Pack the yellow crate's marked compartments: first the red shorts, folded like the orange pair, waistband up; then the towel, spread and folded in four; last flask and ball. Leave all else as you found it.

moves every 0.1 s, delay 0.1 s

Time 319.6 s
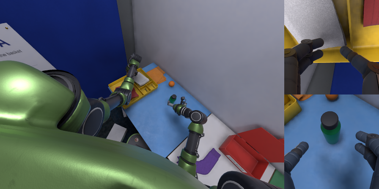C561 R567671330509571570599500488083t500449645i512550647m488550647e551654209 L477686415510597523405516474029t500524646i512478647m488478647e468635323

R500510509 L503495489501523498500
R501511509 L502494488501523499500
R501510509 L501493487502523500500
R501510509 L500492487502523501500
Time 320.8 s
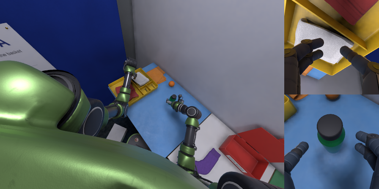C560 R568681339509571570599500488083t500449645i512550647m488550647e554655217 L477680404522597515413512547029t500524646i512478647m488478647e463646305

R501508508 L492487486504520507500
R501507507 L491487486504519508500
R501507507 L491487486505518508500
R501506506 L490487487505517508500
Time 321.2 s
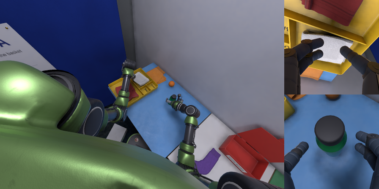C560 R568684342509571570599500488083t500449645i512550647m488550647e555655219 L474676400518597515425504566029t500524646i512478647m488478647e462649299

R501505505 L490486488505516508500
R501504504 L490487489505515508500
L493490492503510506500
R500501501 L496494494502506504500
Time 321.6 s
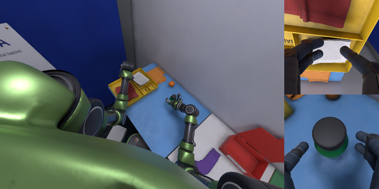C560 R568686344509571570599500488083t500449645i512550647m488550647e555655221 L471672396512598517438494578029t500524646i512478647m488478647e460651294

hold
hold
R500500499 L500499499
hold
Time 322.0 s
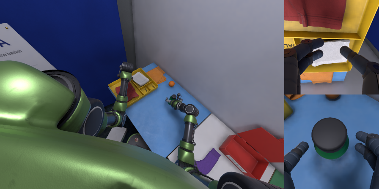C560 R568686345509571570599500488083t500449645i512550647m488550647e556655221 L470671395509598518442490581029t500524646i512478647m488478647e460651292

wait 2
Rt500505500i500495500m500495500
hold
Rt500505500m500495500
Rt500505500i500495500m500495500
Rt500505500i500495500m500495500
Rt500505500i500495500m500495500
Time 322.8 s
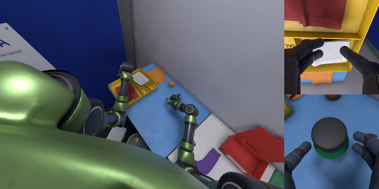C560 R568686345509571570599500488072t500455645i512545647m488544647e556655221 L470671395509598518442490581029t500524646i512478647m488478647e460651292

Rt500505500i500495500m500495500
Rt500505500i500495500m500495500
Rt500505500i500495500m500495500
Rt500505500i500495500m500495500
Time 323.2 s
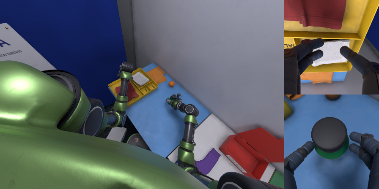C560 R568686345509571570599500488060t500461645i512539647m488538647e556655221 L470671395509598518442490581029t500524646i512478647m488478647e460651292

Rt500505500i500495500m500495500
Rt500505500i500495500m500495500
Rt500501500i500495500m500495500
Rt500501500i500499500m500499500
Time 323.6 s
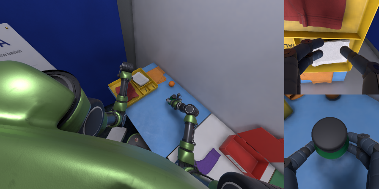C560 R568686345509571570599500488050t500466646i512532647m488533647e556655221 L470671395509598518442490581029t500524646i512478647m488478647e460651292

Rt500508498i500495499m500495499
Rt500516496i500490498m500490498
Rt500520494i500486496m500485496
hold
Ri500485496m500484496
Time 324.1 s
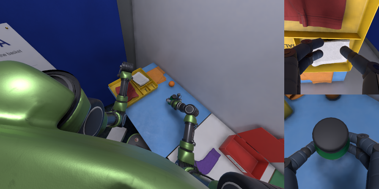C560 R568686345509571570599500488046t500468645i512532647m488532647e556655221 L470671395509598518442490581029t500524646i512478647m488478647e460651292

Rt500518496
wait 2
R500493499
R500487500
R499480500
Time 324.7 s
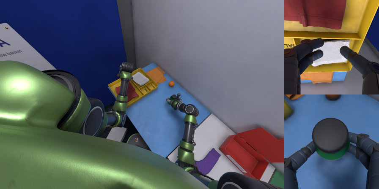C560 R568686345509571570599500488046t500468645i512532646m488532646e556655221 L470671395509598518442490581029t500524646i512478647m488478647e460651292

R498477501
R496476502500499500500
R494475504
R490476509500498500500
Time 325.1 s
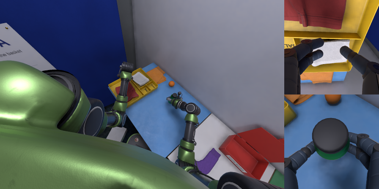C560 R568680345509571570599500488046t500468645i512532646m488532646e556655222 L470671395509598518442490581029t500524646i512478647m488478647e460651292

R486475514500497500500
R481477520500496500500
R478479524500496500500
R475482527500496500500
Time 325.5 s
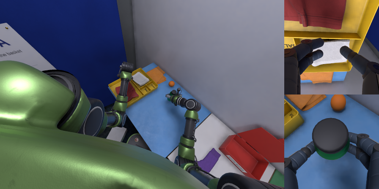C560 R564673349507571570600500491046t500468645i512532646m488532646e557655227 L470671395509598518442490581029t500524646i512478647m488478647e460651292

R474485527500495500500
R473489527500495500500
R473491527501495500500
R472493527501494501500
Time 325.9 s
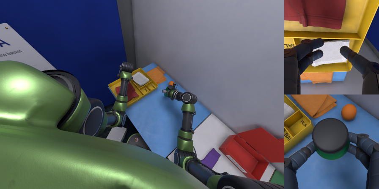C561 R556668358504571570600499495046t500468645i512532646m488532646e558654236 L470671395509598518442490581029t500524646i512478647m488478647e460651292

R471494527500494501500
R471495528500494501500
R470495528500494500500
R471496527501495500500
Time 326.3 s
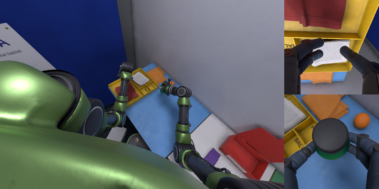C561 R547666367499571570600500501046t500468645i512532646m488532646e558652245 L470671395509598518442490581029t500524646i512478647m488478647e460651292

R472496526501495500500
R473498525500495500500
R475498524500495500500
R477500523500496500500
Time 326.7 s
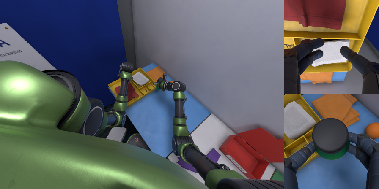C561 R538666376495571570600500507046t500468645i512532646m488532646e556649254 L470671395509598518442490581029t500524646i512478647m488478647e460651292

R479501522500496500500
R480502520
R482503517500497500500
R485502515
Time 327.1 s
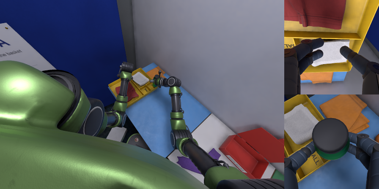C561 R531666383492571570599500511046t500468645i512532646m488532646e555646262 L470671395509598518442490581029t500524646i512478647m488478647e460651292

R487502513501498500500
R491501508
hold
hold
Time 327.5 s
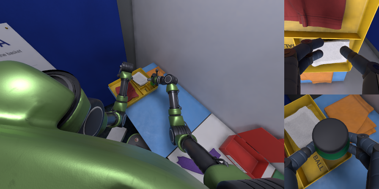C561 R526667388491571570599500513046t500468645i512532646m488532646e553643266 L470671395509598518442490581029t500524646i512478647m488478647e460651292

R500499499
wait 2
R501503499
R501507498
R501512498
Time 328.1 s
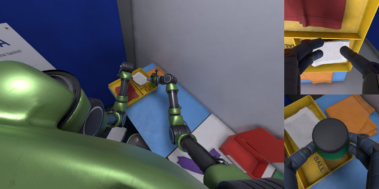C561 R526668388491571570599500514046t500468645i512532646m488532646e553643266 L470671395509598518442490581029t500524646i512478647m488478647e460651292

R501515498
R501517498
R501518498
R501518498
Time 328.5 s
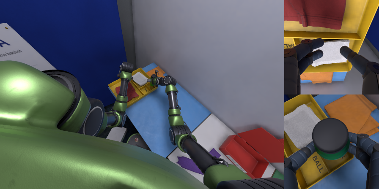C561 R526672388491571570599500514046t500468645i512532646m488532646e553643266 L470671395509598518442490581029t500524646i512478647m488478647e460651292

R501518498
R501517498
R501516498
R501514498
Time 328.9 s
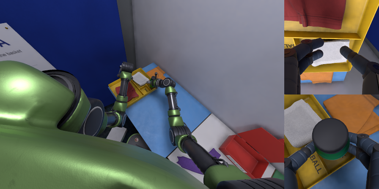C561 R526678388491571570599500514046t500468645i512532646m488532646e553644265 L470671395509598518442490581029t500524646i512478647m488478647e460651292

R500512499
R500511498
R500509499
R500507498
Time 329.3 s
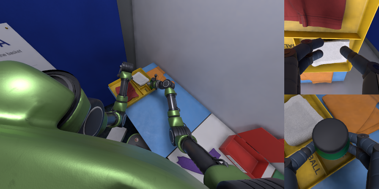C561 R526683388491571570599500514046t500468645i512532646m488532646e553644265 L470671395509598518442490581029t500524646i512478647m488478647e460651292

R501506499
hold
R501503499
hold
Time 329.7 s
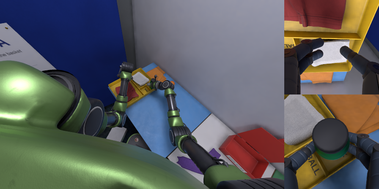C561 R526685388491571570599500514046t500468645i512532646m488532646e553644265 L470671395509598518442490581029t500524646i512478647m488478647e460651292

hold
R500500498
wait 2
Rt500509499i500492499m500492499
Rt500499500i500500501m500499500
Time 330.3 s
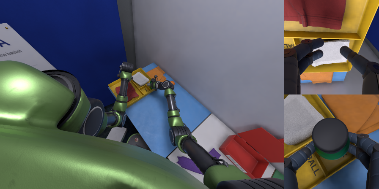C561 R526685388491571570599500514046t500468645i512532646m488532646e553644265 L470671395509598518442490581029t500524646i512478647m488478647e460651292

Rt500499500i500502500m500502500
Rt500498500i500503500m500503500
Rt500497500i500504500m500504500
Rt500492500i500507500m500507500
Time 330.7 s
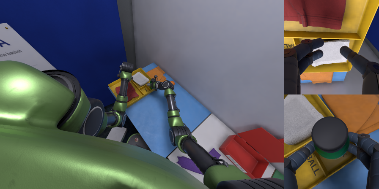C561 R526686388491571570599500514051t500466645i512534647m488534647e553644265 L470671395509598518442490581029t500524646i512478647m488478647e460651292

Rt500487500i500512500m500512500
hold
Rm500506500
hold
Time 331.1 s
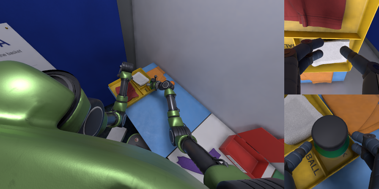C561 R526686388491571570599500514073t500455645i512545647m488545647e553644265 L470671395509598518442490581029t500524646i512478647m488478647e460651292

hold
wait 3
R501495495 Lt500508500i500492500m500492500
R502491490 Lt500516500i500483500m500483500
R502486486 Lt500523500i500476500m500477500
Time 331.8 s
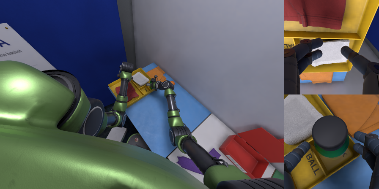C561 R526685388491571570599500514077t500452645i512547647m488547647e553644264 L470671395509598518442490581037t500528646i512474647m488474647e460651292

R503483483 Lt500520500i500479500m500479500
R503480481
R503479478
R503477477
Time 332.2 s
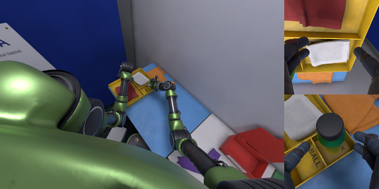C561 R527680383491571570599500514077t500452645i512547647m488547647e554646260 L470671395509598518442490581081t500550646i512451647m488451647e460651292

R504476475
R508477476
R514481477500501500500 L501498499
R523488480500503500500 L505496498
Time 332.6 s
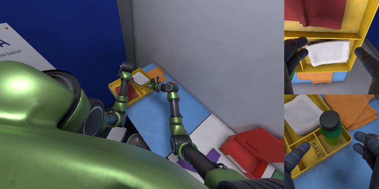C561 R529673375491571570599500513077t500452645i512547647m488547647e554649254 L470671395509598518442490581083t500551646i512450647m488450647e460651292

R532495482499504500500 L511494498501501499500
R538499483499506500500 L516491497502502499500
R541501483499506500500 L520489496502503499500
R543501482500507500500 L523487495503503499500
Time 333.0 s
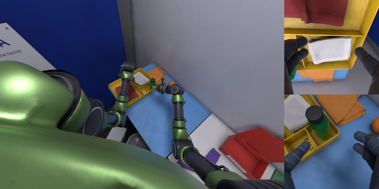C561 R538671370494571570600500509077t500452645i512547647m488547647e556651249 L473669395510598519443490582083t500551646i512450647m488450647e461651292

R544502480500507500500 L526486495503503499500
R544501478500507500500 L529485495503504499500
R543501477500507499500 L531485495503504498500
R543501475499507499500 L533485495503505498500
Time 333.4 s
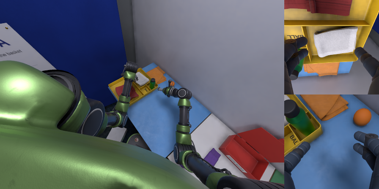C561 R552672364499571570600500502077t500452645i512547647m488547647e558652243 L481665393512597522446488583083t500551646i512450647m488450647e462651292

R542501474499507499500 L535486495503505498500
R541500473499508499500 L537487495504505498500
R540500471500508500500 L539488494504505498500
R539499470500508500500 L540489494504505498500
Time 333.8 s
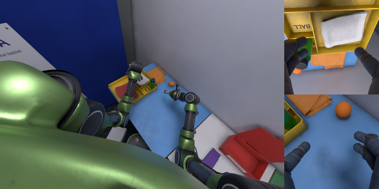C561 R565672356505572569600499494077t500452645i512547647m488547647e559654236 L492661392515596525450486586083t500551646i512450647m488450647e465651292

R538499469500508500500 L542490494503505498500
R536499468499508499500 L544491494503505498500
R534498468499508499500 L546492494503505498500
R532498467499507499500 L547492494503505499500
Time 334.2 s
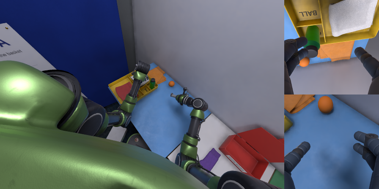C560 R577672347511572569599499486077t500452645i512547647m488547647e559654229 L505658391518595527455484588083t500551646i512450647m488450647e468650293

R530497467499507500500 L548493494503505499500
R528497467500507500500 L548495494503506499500
R526497468500507500500 L548496495503506498500
R523497468500507499500 L548499495502506499500
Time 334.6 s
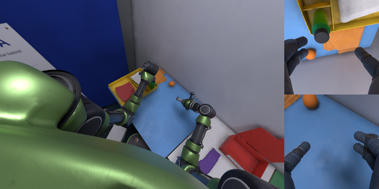C560 R587672337516572567598499478077t500452645i512547647m488547647e556655223 L520656389521593529460481589083t500551646i512450647m488450647e473649295

R521497469499507499500 L548500495502505499500
R519496471499507499500 L548504495501505500500
R517496472499506500500 L548507495501505500500
R515496474500506500500 L548509495501505500500
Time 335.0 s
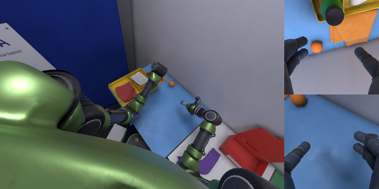C560 R594671327521573565596498471077t500452645i512547647m488547647e553655218 L536657388523593529465480591083t500551646i512450647m488450647e479647296

R513496476500505500500 L546512496501505500500
R510496479500505499500 L544513497500505500500
R508497482 L540514498500505500500
R505498487 L537514500500504500500
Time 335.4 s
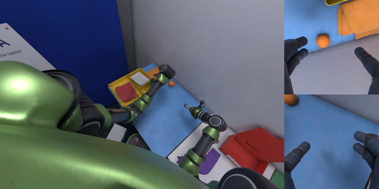C560 R598670320525573564594498466077t500452645i512547647m488547647e550654214 L550661387524593529470479593083t500551646i512450647m488450647e485645298

L533516501501504500500
R501499496500501500500 L530517502501504500500
R500499498 L526519503
L523520504501503500500
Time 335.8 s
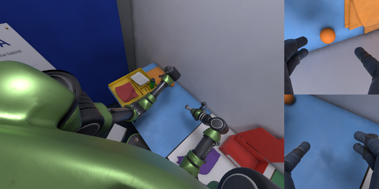C560 R599669318526573564594498465077t500452645i512547647m488547647e548654213 L561666388524593528474479594083t500551646i512450647m488450647e490642299

L521522504
L518522504500502500500
L516522504500502500500
L513520504500502500500
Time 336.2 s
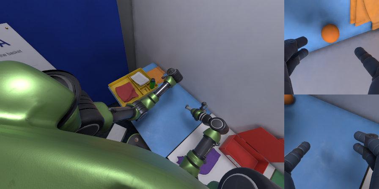C560 R599669318526573564593498464077t500452645i512547647m488547647e548654213 L568673389525593528476478595083t500551646i512450647m488450647e493640301

L511517503501502500500
L507511502
hold
hold
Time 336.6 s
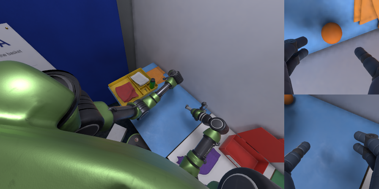C560 R599669318526573564593498464077t500452645i512547647m488547647e548654213 L571678390525593528478478595083t500551646i512450647m488450647e496638302

hold
hold
hold
R499499500
L499500500
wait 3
L500502501
L501506502
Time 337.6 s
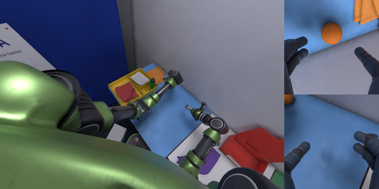C560 R599669318526573564593498464077t500452645i512547647m488547647e548654213 L572679391525593528478477595083t500551646i512450647m488450647e496638302

L501510503
L502514504
L503516505
L504518505
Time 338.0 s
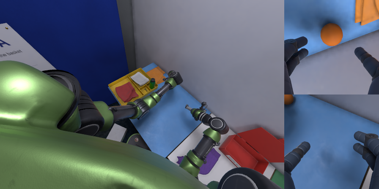C560 R599669318526573564593498464077t500452645i512547647m488547647e548654213 L572682392525593528478478595083t500551646i512450647m488450647e496637303

L504519506
L504520506
L503520506
L503519506
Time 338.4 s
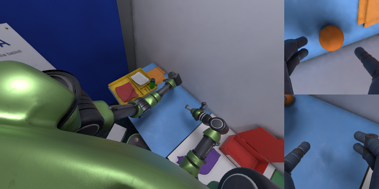C560 R599669318526573564593498464077t500452645i512547647m488547647e548654213 L574688394525593528478478595083t500551646i512450647m488450647e498635305

L503518506
L503517505
L503514504
L502512503
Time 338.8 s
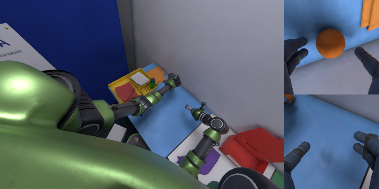C560 R599669318526573564593498464077t500452645i512547647m488547647e548654213 L575694396525593528478478595083t500551646i512450647m488450647e500633307

hold
L500503501
hold
hold
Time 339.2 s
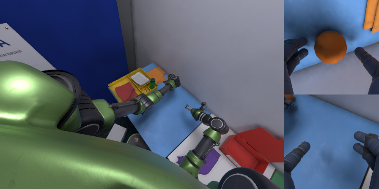C560 R599669318526573564593498464077t500452645i512547647m488547647e548654213 L576697397525593528478478595083t500551646i512450647m488450647e502631308

hold
Lt500497500i500503500m500503500
L498500500t500496500i500504500m500504500
L498501500i500504500m500504500
L497501500t500496500i500504500m500504500
Lt500496500i500505500m500505500
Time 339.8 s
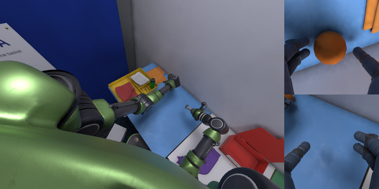C560 R599669318526573564593498464077t500452645i512547647m488547647e548654213 L576698397525593528478477595076t500547646i512454647m488454647e502631309

L498500499t500496500i500505500
Lt500496500i500505500m500505500
Lt500495500i500505500m500505500
Li500505500m500505500
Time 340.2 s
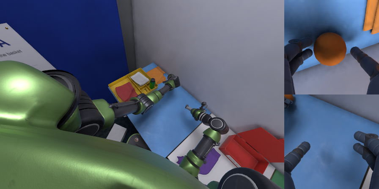C560 R599669318526573564593498464077t500452645i512547647m488547647e548654213 L575698397525593528478477595066t500542646i512460647m488459647e502631309

Lt500495500i500505500m500505500
Lt500495500i500505500m500505500
Lt500495500i500505500m500505500
Lt500500499i500505500m500500499
